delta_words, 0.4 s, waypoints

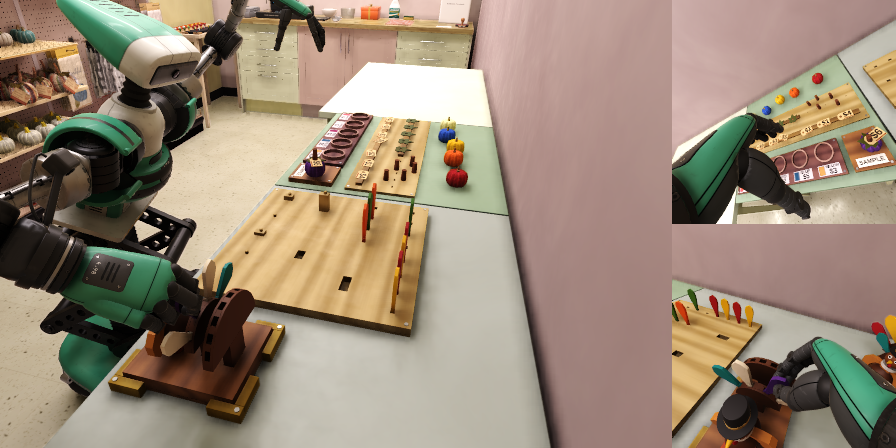R -191 367 411, 18 87 47, 97 -8 -22, 1, tips 15 40 124, 23 57 125, 7 55 126, -10 43 56, -22 42 50. L -98 190 1246, 0 100 0, -100 0 -1, 96, tips 15 12 123, 21 -106 124, 4 -106 125, -13 -107 122, -28 -104 102. Base. Camera 502, 1 52 86, 100 -2 0

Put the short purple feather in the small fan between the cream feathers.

R right 1 up 2 away 4 tipnear 6 cw 1 tipleft 2 close 1t500512496i499494498m499493497r500500500l500500500 L right 0 B500499500
